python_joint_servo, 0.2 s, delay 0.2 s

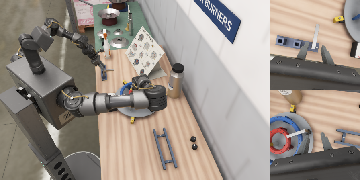R joints 106 54 -124 123 -62 -33 -10, 520 -388 1068, 48 -14 -87, -28 -96 0, 36. L joints 98 33 -124 97 -35 -7 -69, 615 199 1018, 34 -29 -89, -65 -76 0, 40. Torso joints 880. Base. Camera -252 -913 2138, 53 46 -71, 65 -76 -1
right.servo_j([1.859, 0.942, -2.172, 2.145, -1.085, -0.567, -0.175])
right.gripper.move(0.036)
left.servo_j([1.702, 0.580, -2.171, 1.687, -0.603, -0.123, -1.207])
left.gripper.move(0.040)
torso.move(0.880)
base.move(0.000, 0.000, 0.000)

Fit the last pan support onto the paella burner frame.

left.servo_j([1.691, 0.580, -2.170, 1.677, -0.596, -0.122, -1.206])
base.move(0.000, 0.000, -0.001)
